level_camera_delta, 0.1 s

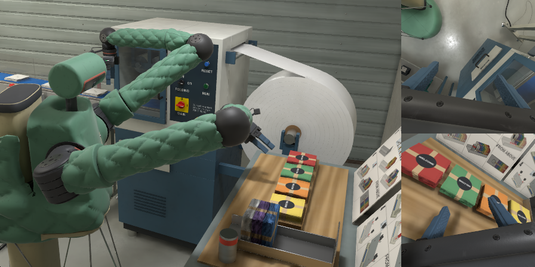R 301 686 1533, 77 57 -29, 12 -58 -81, 75. L -426 554 2012, 0 100 0, -3 0 100, 110. Base. Camera 837, 2 38 92, 100 -4 0

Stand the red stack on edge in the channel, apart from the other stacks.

R526519549468482499500 L500500500500500500500 B500500500
